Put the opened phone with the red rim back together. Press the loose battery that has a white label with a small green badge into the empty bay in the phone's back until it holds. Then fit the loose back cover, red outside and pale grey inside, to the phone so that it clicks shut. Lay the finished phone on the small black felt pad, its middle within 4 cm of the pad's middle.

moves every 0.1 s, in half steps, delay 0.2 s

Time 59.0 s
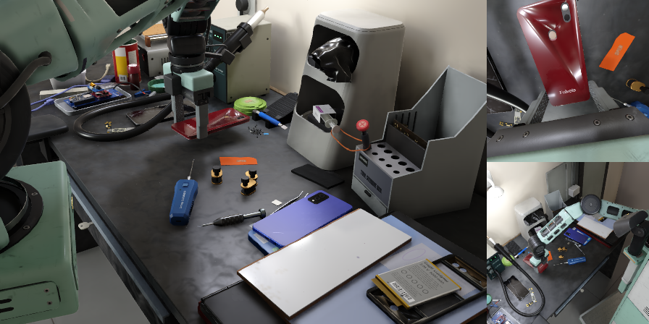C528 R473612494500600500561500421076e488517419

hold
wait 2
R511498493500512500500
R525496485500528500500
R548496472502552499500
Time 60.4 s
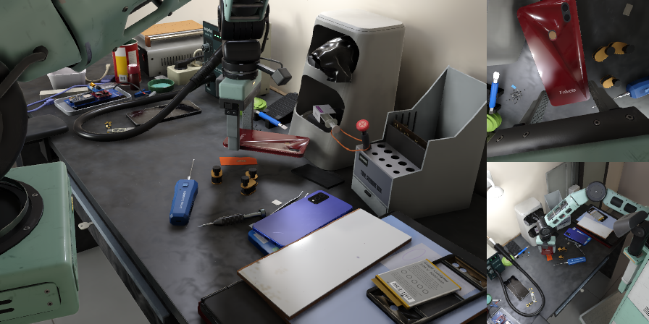C528 R504612477500600500454500411076e502507405

R544522488499520498500
R524526496
R510526499
R502524499
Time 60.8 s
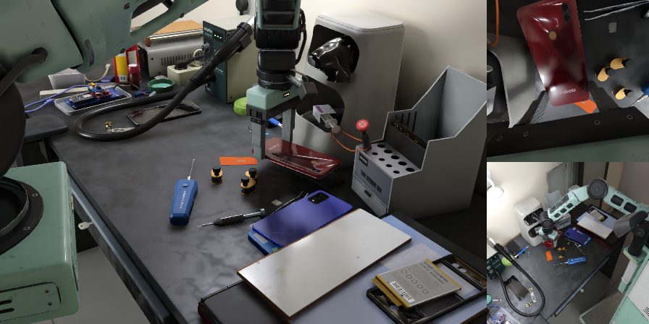C528 R516616473500600500434500425076e505510403

R500518500
R498510501
R498508499500500500510
R498502499500500500506
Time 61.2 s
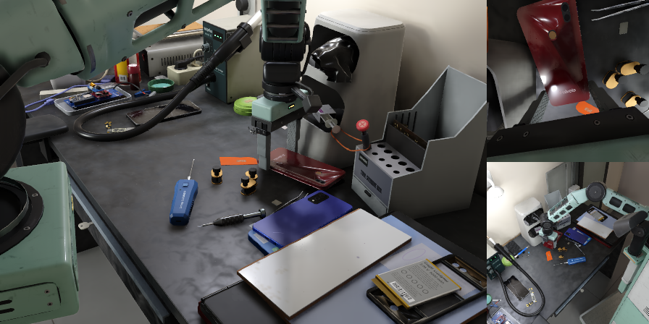C528 R517621473500600500434500425076e505513404

hold
hold
hold
hold
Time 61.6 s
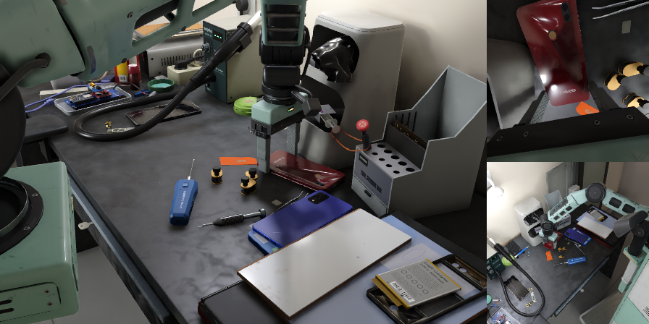C528 R517621473500600500434500425083e505513405

hold
hold
R498492499
R498482499e504490493
R493464498e503478489
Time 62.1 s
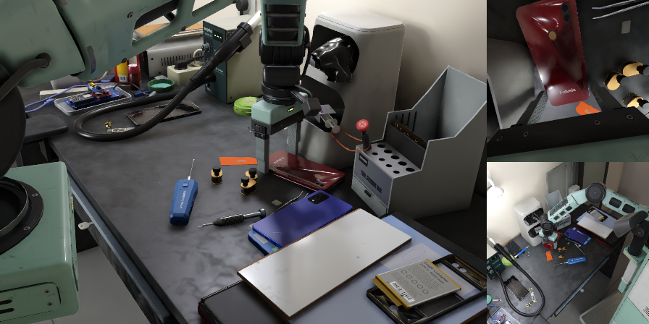C528 R517621473500600500434500425082e505513405

R488448493
R476430488
R467418484
R462418483
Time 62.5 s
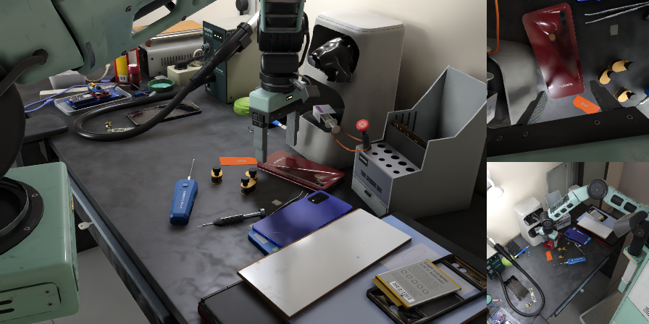C528 R515612472500600500434500425082e504505402

R464426481
R471444485e492454477
R480462489
R488482495
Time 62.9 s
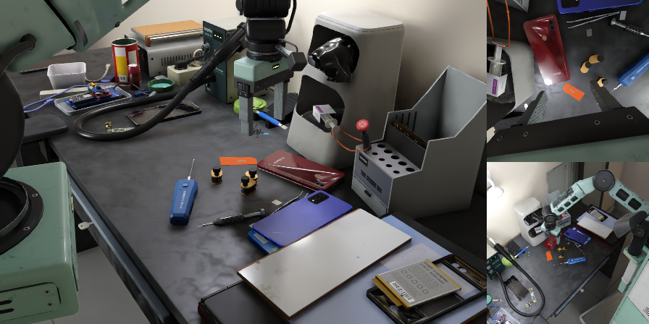C528 R508597469500600500434500425082e501492397

hold
hold
hold
hold
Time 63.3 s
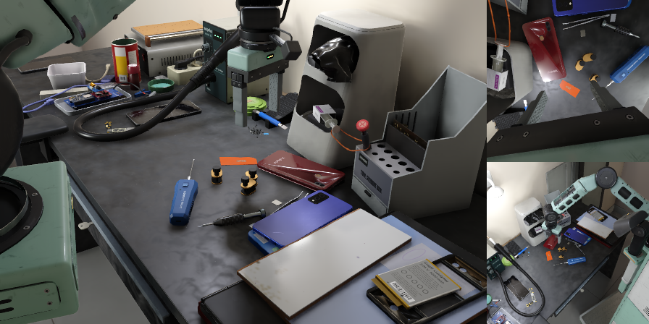C528 R507595468500600500434500425082e501491396

hold
hold
hold
hold
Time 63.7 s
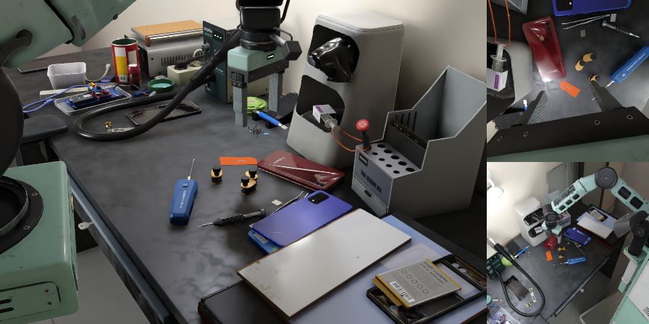C528 R507595468500600500434500425082e501491396

hold
hold
hold
hold
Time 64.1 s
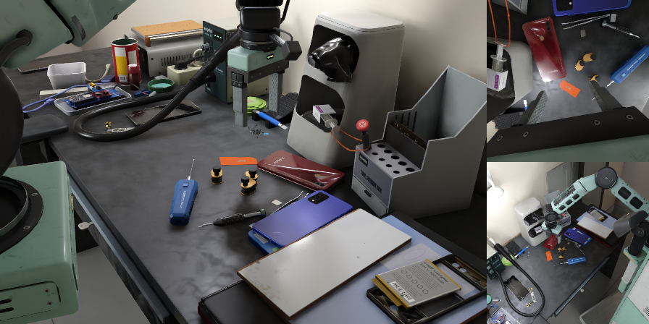C528 R507595468500600500434500425082e501491396

done
